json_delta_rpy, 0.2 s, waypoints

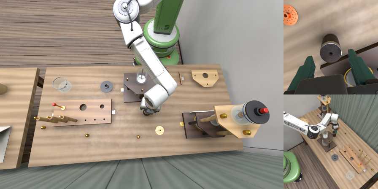R 857 -133 840, 1 0 -100, -12 -99 0, 68. Base. Camera 1009 -209 1541, -31 4 -95, -7 100 7

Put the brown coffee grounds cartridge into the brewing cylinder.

{"arm": {"position": {"x": 0.6, "y": 0.9, "z": -15.7}, "rotation": {"roll": 0.1, "pitch": 0.2, "yaw": 0.0}}, "base": {"forward": -0.1, "left": 0.0, "turn_left": 0.0}}
